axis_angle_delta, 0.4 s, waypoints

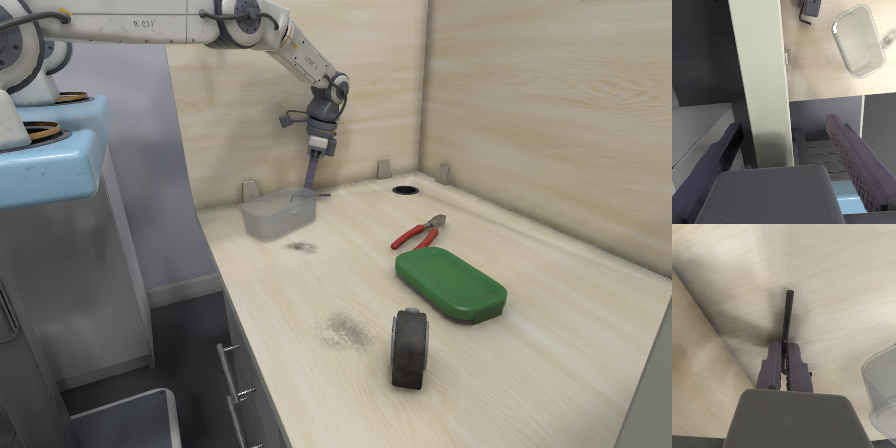R 737 140 21, -24 10 -97, -40 -91 0, 5. L 574 204 363, 0 0 -100, 0 -100 0, 80. Camera 419 -707 340, 38 83 -41, 90 -43 -2

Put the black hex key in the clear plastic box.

right position: -0.4 -0.3 6.3; rotation: -0.02 -0.01 1.00 1.0; gripper: 0.0
left position: 0.0 0.0 0.0
